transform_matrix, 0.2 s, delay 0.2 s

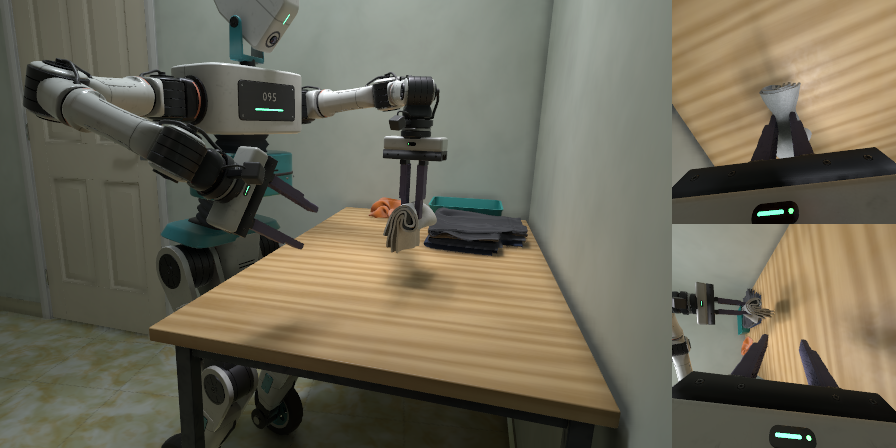R 500 -280 946, 10 86 -51, -6 -50 -86, 58. L 557 25 929, 0 0 -100, -99 -14 0, 20. Base. Camera 997 -857 1120, -58 79 -22, 80 59 2
right matrix: 0.993 -0.061 0.105 0.500 -0.121 -0.502 0.856 -0.280 0.000 -0.863 -0.506 0.946; gripper: 0.058
left matrix: 0.141 -0.990 -0.001 0.557 -0.990 -0.141 0.001 0.025 -0.001 0.001 -1.000 0.929; gripper: 0.020
base: 0.000 0.000 0.000

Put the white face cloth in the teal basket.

left matrix: 0.143 -0.990 -0.003 0.555 -0.990 -0.143 0.001 0.028 -0.001 0.003 -1.000 0.931; gripper: 0.012
